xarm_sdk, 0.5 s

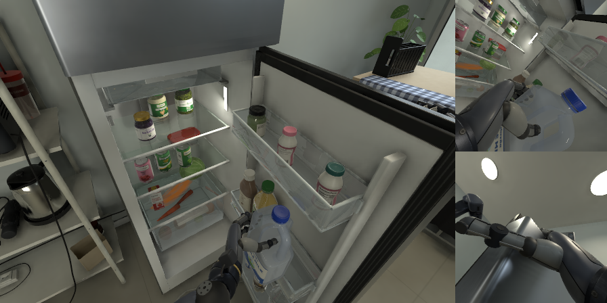R 451 -301 1121, -6 100 0, 0 0 100, 66, tips 122 1 32, 23 80 105, 4 84 111, -13 78 106, -31 101 103. L 487 -100 831, 42 -89 -19, -90 -43 -1, 61, tips 8 -8 124, 21 -83 125, 4 -84 125, -12 -86 121, -29 -85 109. Base. Head 0 37. Camera 138 0 1349, 80 0 -60, 0 -100 0
right.set_servo_cartesian([451.1, -300.7, 1120.8, 89.8, -0.2, -176.7])
right.set_gripper_position(586)
right.move_thumb(122.1, 1.2, 31.6)
right.move_index(23.1, 80.5, 105.0)
right.move_middle(4.5, 84.2, 111.1)
right.move_ring(-13.1, 78.5, 105.7)
right.move_little(-31.2, 101.4, 103.2)
left.set_servo_cartesian([487.3, -99.8, 831.1, -178.0, -79.2, -66.7])
left.set_gripper_position(540)
left.move_thumb(7.9, -7.9, 123.9)
left.move_index(20.5, -83.5, 125.2)
left.move_middle(3.5, -84.2, 125.0)
left.move_ring(-12.1, -85.8, 121.3)
left.move_little(-28.9, -85.2, 108.6)
base.move(0.0, 0.0, 0.0)
head.move(-0.1, 37.1)

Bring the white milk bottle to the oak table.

right.set_servo_cartesian([449.0, -298.0, 1120.7, 89.8, -0.2, -176.7])
right.set_gripper_position(584)
right.move_thumb(121.8, 0.3, 31.7)
right.move_index(23.3, 80.6, 105.4)
right.move_middle(4.5, 84.3, 111.2)
right.move_ring(-13.1, 78.5, 105.6)
left.set_servo_cartesian([443.7, 13.4, 825.8, -178.9, -79.6, -55.2])
left.set_gripper_position(409)
left.move_thumb(19.4, -55.9, 110.8)
left.move_index(20.0, -59.1, 121.1)
left.move_middle(4.3, -69.7, 122.1)
left.move_ring(-12.1, -79.8, 121.2)
left.move_little(-27.0, -80.3, 109.4)
